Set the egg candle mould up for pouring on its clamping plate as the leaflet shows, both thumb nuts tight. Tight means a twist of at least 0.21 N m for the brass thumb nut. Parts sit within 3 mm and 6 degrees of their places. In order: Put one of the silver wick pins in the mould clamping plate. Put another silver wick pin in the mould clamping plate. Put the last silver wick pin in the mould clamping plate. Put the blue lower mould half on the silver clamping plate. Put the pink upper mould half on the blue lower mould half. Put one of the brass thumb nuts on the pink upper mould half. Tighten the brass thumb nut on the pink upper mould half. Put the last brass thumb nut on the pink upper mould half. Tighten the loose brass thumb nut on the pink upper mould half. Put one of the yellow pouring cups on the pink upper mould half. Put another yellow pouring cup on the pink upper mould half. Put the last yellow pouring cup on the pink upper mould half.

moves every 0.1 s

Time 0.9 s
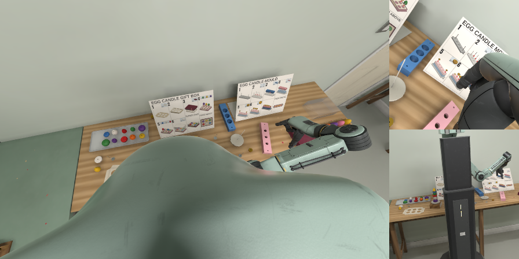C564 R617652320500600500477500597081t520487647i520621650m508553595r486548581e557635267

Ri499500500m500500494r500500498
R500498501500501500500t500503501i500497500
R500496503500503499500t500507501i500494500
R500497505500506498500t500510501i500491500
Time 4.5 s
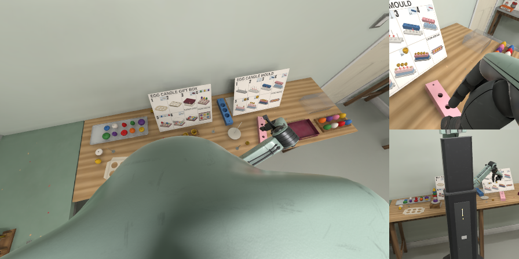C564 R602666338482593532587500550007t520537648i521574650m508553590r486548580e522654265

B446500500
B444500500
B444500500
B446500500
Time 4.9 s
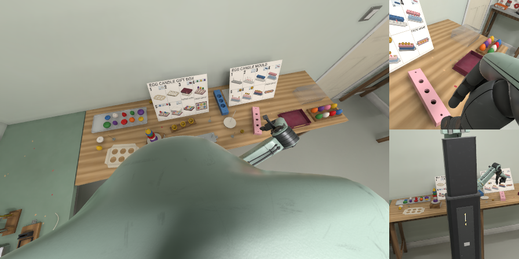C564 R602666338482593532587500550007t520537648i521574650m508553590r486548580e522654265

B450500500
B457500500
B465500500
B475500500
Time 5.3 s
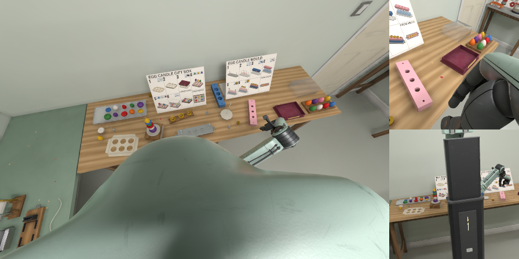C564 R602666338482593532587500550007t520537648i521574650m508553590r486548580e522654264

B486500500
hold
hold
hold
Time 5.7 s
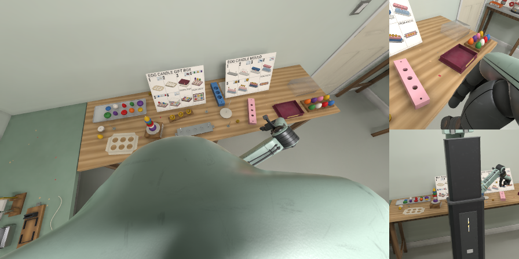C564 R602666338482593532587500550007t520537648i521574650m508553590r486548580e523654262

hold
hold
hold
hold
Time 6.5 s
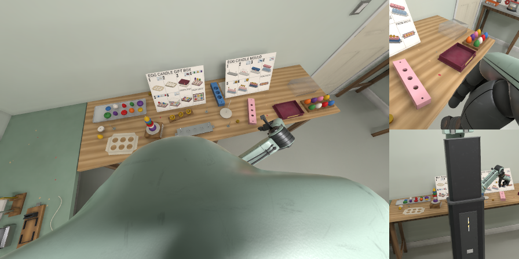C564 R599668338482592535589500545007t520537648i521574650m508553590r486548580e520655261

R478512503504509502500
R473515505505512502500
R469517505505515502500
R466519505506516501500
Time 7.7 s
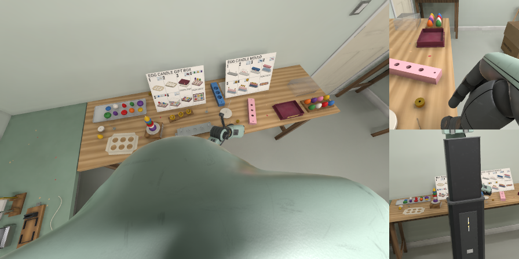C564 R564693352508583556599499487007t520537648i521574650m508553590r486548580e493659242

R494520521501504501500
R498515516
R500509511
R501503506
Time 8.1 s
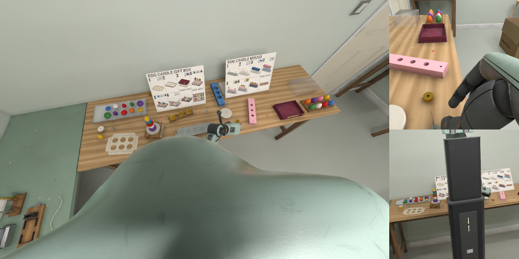C564 R563699359509582556599500485007t520537648i521574650m508553590r486548580e496659247

hold
R500500500
hold
R500501500
R502505505
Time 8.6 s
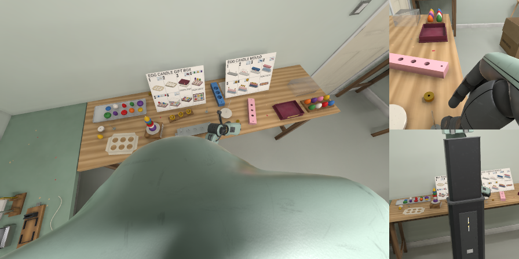C564 R563699359509582556599500485007t520537648i521574650m508553590r486548580e496659248

R503509510
R504512515
R504514517
R503512515
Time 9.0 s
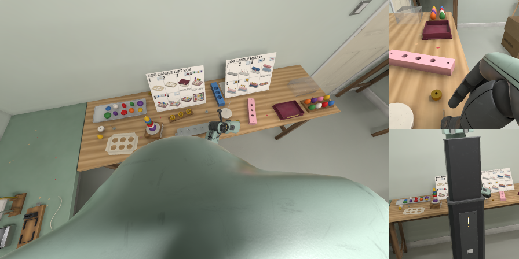C564 R565705366509582556599500485007t520537648i521574650m508553590r486548580e498658253

R502508510
R501503505
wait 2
Rt500502500
Rt500505500i500497500
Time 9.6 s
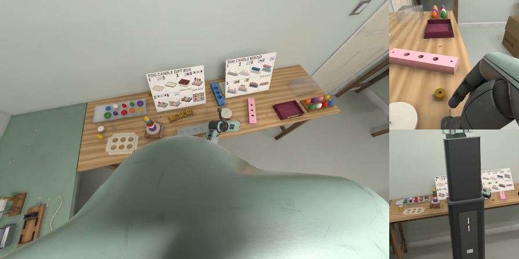C564 R565706368509582556599500485007t520538648i521574650m508553590r486548580e499658256

hold
Rt500504500
Rt500504500i501497500
Ri500497500
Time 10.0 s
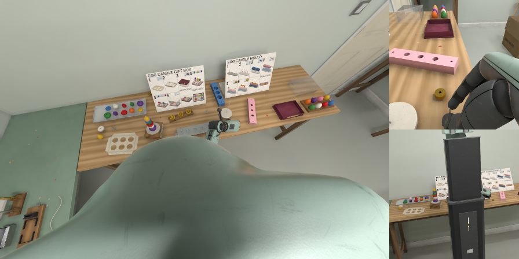C564 R565706368509582556599500485000t520543649i521571650m508553590r486548580e499658256

Rt499504500i500497500
Rt500504500i500497500
Rt500504500i501497500
Rt500504500i500496500
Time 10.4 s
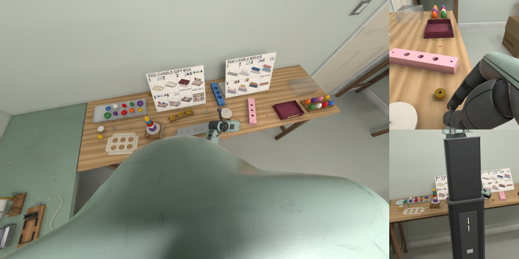C564 R565706368509582556599500485000t520547649i522568650m508553590r486548580e499658256

Rt500500499i500501500
Rt500502499i500499499m500500498r500500498
Rm500500497r500500497
R500498500t500503500i500497500m500500496r500500497
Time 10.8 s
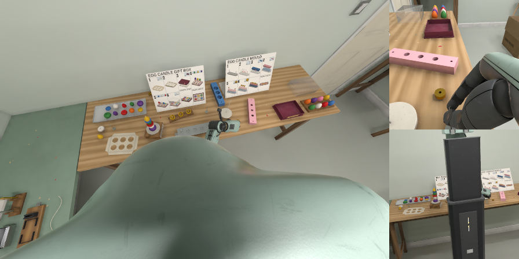C564 R565706368509582556599500485000t519548648i522568650m508553588r486548578e499658256

R500495500r500501497
R500491500
R500488500i501497499m500500499
R500486500t501503499i501497499
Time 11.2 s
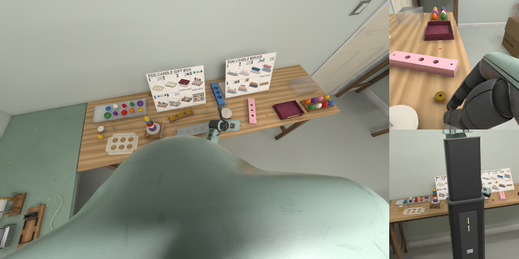C564 R565703368509582556599500485000t519548649i522567651m508553585r486549576e499658256

R500486500
R500491500
hold
hold
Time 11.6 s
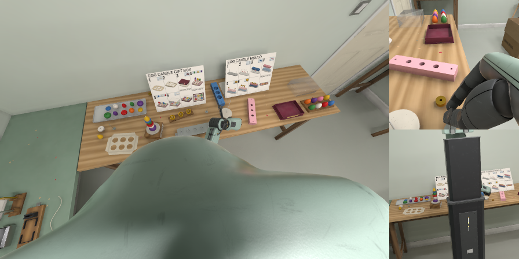C564 R565699368509582556599500485000t520548649i522567650m508553585r486549575e499658256

R497493499
R493486496
R485483491
R476483487499499500500
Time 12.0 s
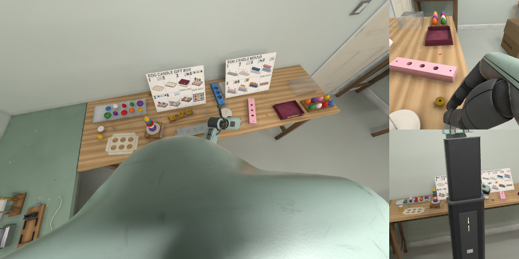C564 R562694365509582556599500485000t520548649i522567650m508553585r486549575e498658253

R466483483499498500500
R460485480498498500500
R456486479498498500500
R454488480498497501500
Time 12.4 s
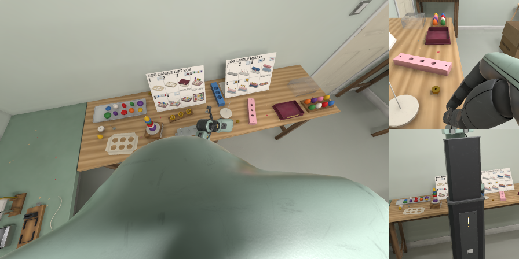C564 R545687357508584554599499487000t520548649i522567650m508553585r486549575e495659243

R453490482498497501500
R453491485498497501500
R456494493499497501500
R462498502500497501500
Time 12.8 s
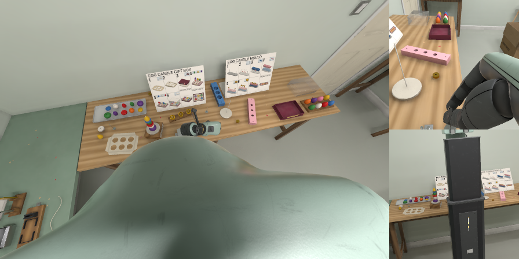C564 R524683351506585553600499491000t520548649i522567650m508553585r486549575e496658236

R468504513501498501500
R473511521503498501500
R481517521503498500500
R488521516502498500500
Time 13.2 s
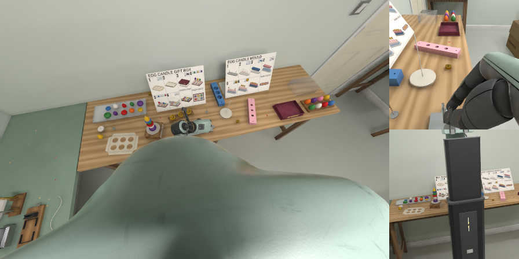C564 R513687358505583556600499493000t520548649i522567650m508553585r486549575e497659241

R494519509
R498514503501500501500
R500508500
hold
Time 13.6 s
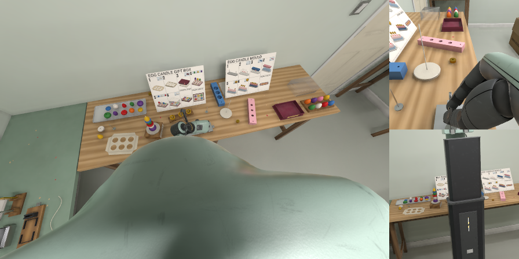C564 R511694360504582557600500494000t520548649i522567650m508553585r486549575e497659243

hold
hold
R500507501
R500514501
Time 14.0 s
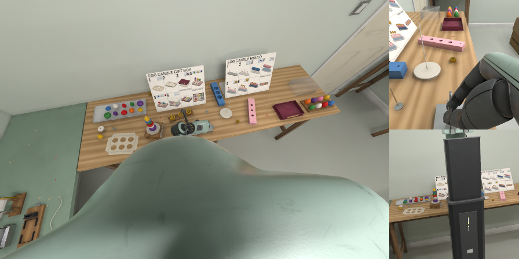C564 R511695361504582557600500494000t520548649i522567650m508553585r486549575e497659243

R500515500
R500513500
R500508500
hold
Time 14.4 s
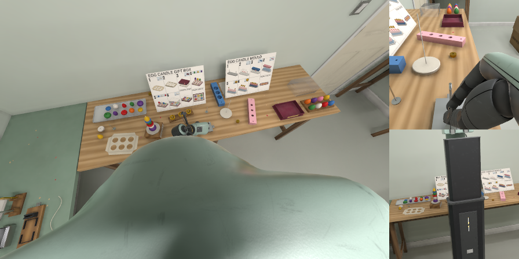C564 R511700361504582557600500494000t520548649i522567650m508553585r486549575e497659242

hold
hold
R500503500
R500506499
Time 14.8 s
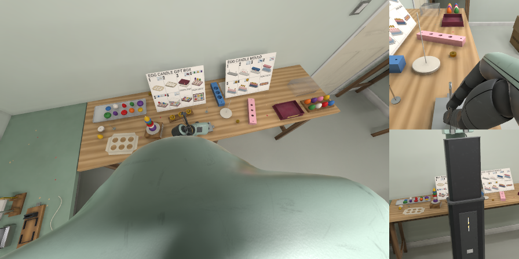C564 R511701361504582557600500494000t520548649i522567650m508553585r486549575e497659242

R500505500
R500503500
R500502500
R500502500
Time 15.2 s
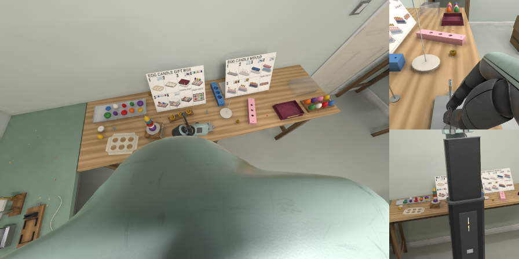C564 R511703360504582557600500494000t520548649i522567650m508553585r486549575e497659242

R500502500
R500502500t501502499i500498499
R500502500t500501500i500499500
Rt500499500i500501500
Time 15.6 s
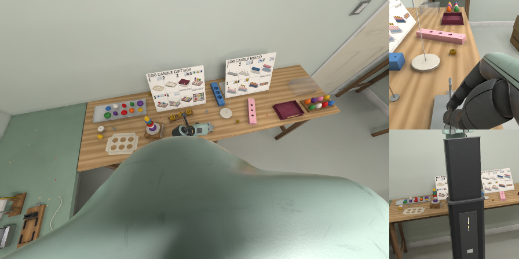C564 R511704361504582557600500494000t520548649i522567651m508553585r486549575e497659242

hold
R500499500t500499500i500501500
R500495499t500499500i500501500
R500490498t500497500i500503500
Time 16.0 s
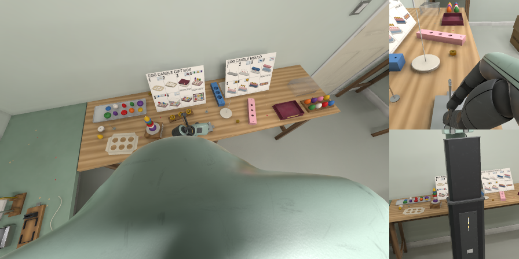C564 R511702360504582557600500494000t519546649i522568650m508553585r486549575e497659242

R500484495t500492500i499506500m500500501r500500501
R499480491t500492500i499506500m500500503r500499503
R499482485
R499488481t500497500m500500503r500499503
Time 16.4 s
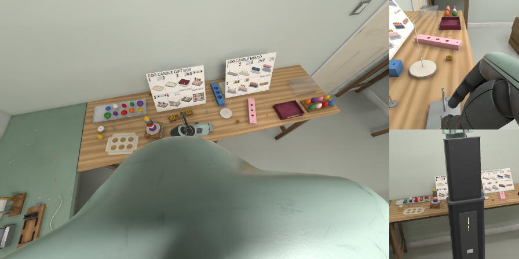C564 R511695355504582557600500494006t519539649i521574650m508553588r486548578e498658238

R499493483
R499497487
R500499494m500500501
hold
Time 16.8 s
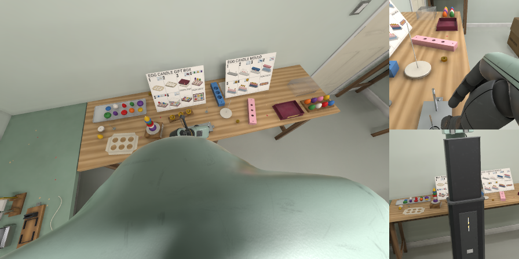C564 R511693351504582557600500494007t519538649i521575650m508553589r486548579e499658233

R500500500
hold
R499499500
R496494502500498500500
R491488504500497500500
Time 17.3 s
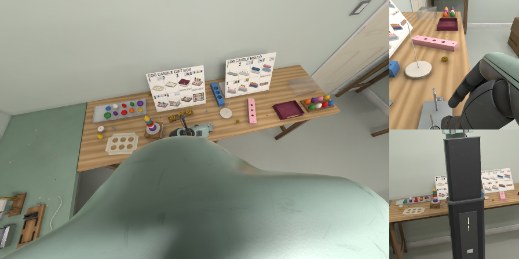C564 R510692351503582557600500495007t519538649i521575650m508553590r486548579e499658234

R484484507500495500500
R476481510501493500500
R468478513501491500500
R461477516500488500500
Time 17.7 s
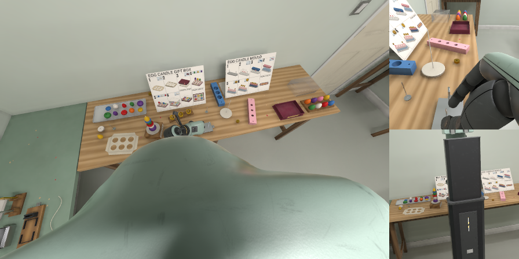C564 R499684355498581558600499505007t519538649i521575650m508553590r486548579e499658238

R458478517500487501500
R457478517500487501500
R456479517500487500500
R455480517500487500500
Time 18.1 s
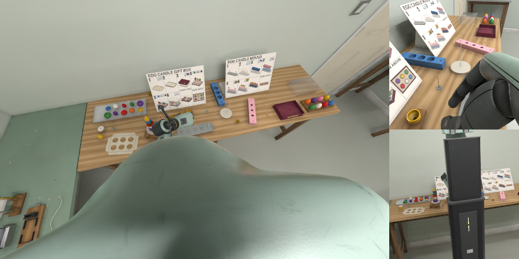C564 R479674362487582556597499524007t519538649i521575650m508553590r486548579e495659247

R455481516500486501500
R454482516500486501500
R454483515500486501500
R453484514499486500500
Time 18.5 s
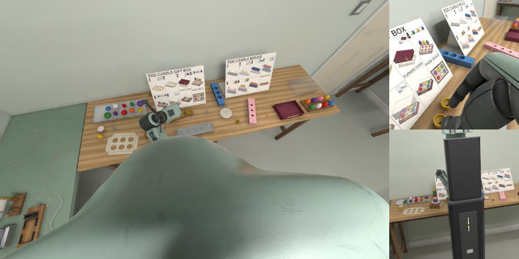C564 R459666369475582552590499544007t519538649i521575650m508553590r486548579e489658257

R452486512499486500500
R451487511499486500500
R450490509499486500500
R450491507499486500500
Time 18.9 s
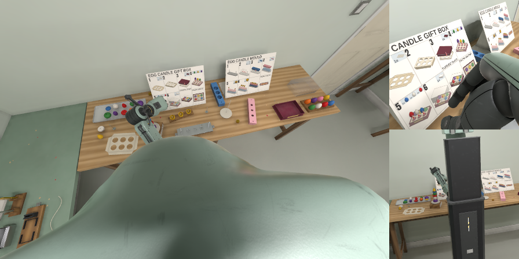C564 R436660374466583544579499561007t519538649i521575650m508553590r486548579e480656267

R449494504499486500500
R449498502499486500500
R449502499499486500500
R449506497500486500500
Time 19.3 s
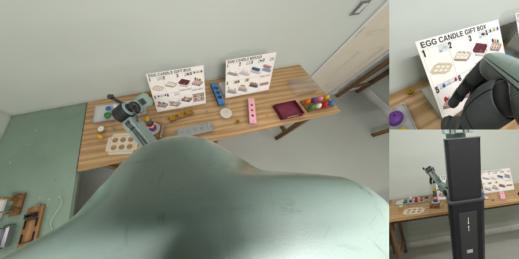C564 R413659374459584535564500577007t519538649i521575650m508553590r486548579e472653272

R450511494500487500500
R452516492500488501500
R454521489500489501500
R457524487500490502500
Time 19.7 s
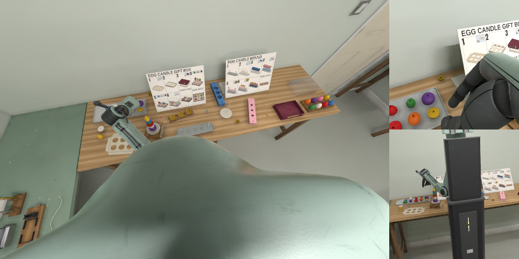C564 R391666371453584527549500587007t519538649i521575650m508553590r486548579e466651273

R459528486500490502500
R460531486501491502500
R463533486501492503500
R465535486501493503500
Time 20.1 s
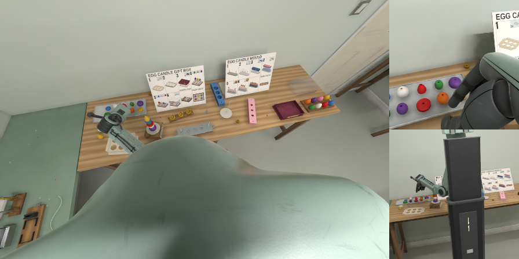C564 R372679364448583520537500593007t519538649i521575650m508553590r486548579e462650272

R467536487501494503500
R469535489501494503500
R474531492500496502500
R479525495500497502500
